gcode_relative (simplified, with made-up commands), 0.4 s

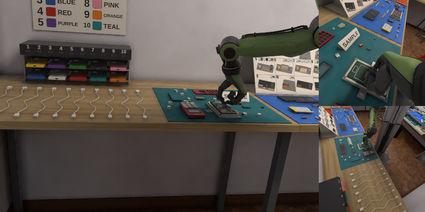R 278 -344 33, 41 -4 -91, -82 -45 -34, 4, tips 18 33 107, 18 58 108, 6 45 64, -10 42 57. Base. Camera 187 749 355, 28 -91 -31, -94 -32 7

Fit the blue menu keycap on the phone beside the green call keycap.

G91 G1 X-1.1 Y0.0 Z-7.8 A0.2 B-0.5 C0.0 S0.2
